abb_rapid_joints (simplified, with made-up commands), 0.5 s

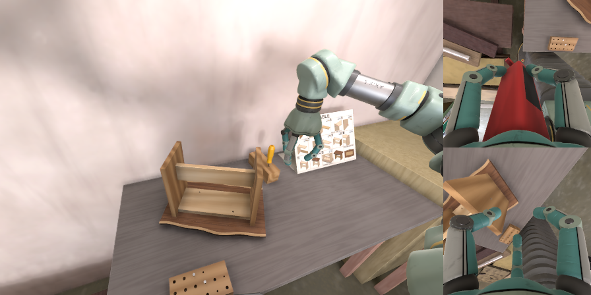R joints 111 63 -94 102 -123 128 -6, 451 -375 1217, 0 0 -100, -100 0 0, 60, tips 0 -38 147, 33 19 146, -32 19 146. L joints 143 52 -107 108 -101 131 -52, 376 285 1363, 2 1 -100, 51 -86 0, 39, tips 0 24 145, 19 -17 146, -31 -9 146. Torso joints 497. Base. Head -19 35. Camera 110 -26 1550, 77 -26 -58, -32 -95 0
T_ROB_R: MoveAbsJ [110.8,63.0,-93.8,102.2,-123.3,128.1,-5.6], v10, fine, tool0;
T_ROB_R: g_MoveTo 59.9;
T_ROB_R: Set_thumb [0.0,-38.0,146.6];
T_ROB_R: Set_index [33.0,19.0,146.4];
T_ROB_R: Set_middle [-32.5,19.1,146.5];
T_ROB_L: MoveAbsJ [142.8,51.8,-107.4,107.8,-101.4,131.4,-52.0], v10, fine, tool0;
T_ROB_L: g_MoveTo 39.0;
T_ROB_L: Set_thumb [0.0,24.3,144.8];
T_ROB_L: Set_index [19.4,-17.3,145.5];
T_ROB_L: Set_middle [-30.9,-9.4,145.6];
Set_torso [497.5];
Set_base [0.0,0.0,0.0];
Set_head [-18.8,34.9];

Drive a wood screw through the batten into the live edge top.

T_ROB_R: MoveAbsJ [110.7,61.9,-93.6,102.1,-123.3,128.2,-4.7], v300, fine, tool0;
T_ROB_R: g_MoveTo 60.1;
T_ROB_R: Set_thumb [0.0,-37.5,145.9];
T_ROB_R: Set_index [33.5,19.7,147.0];
T_ROB_R: Set_middle [-33.4,19.5,146.3];
T_ROB_L: MoveAbsJ [142.9,52.6,-108.2,107.2,-102.0,131.6,-53.5], v300, fine, tool0;
T_ROB_L: g_MoveTo 23.9;
T_ROB_L: Set_thumb [-1.0,-7.7,124.8];
T_ROB_L: Set_index [-18.5,4.8,114.6];
T_ROB_L: Set_middle [16.3,13.4,111.6];
Set_base [-30.5,-113.1,0.0];
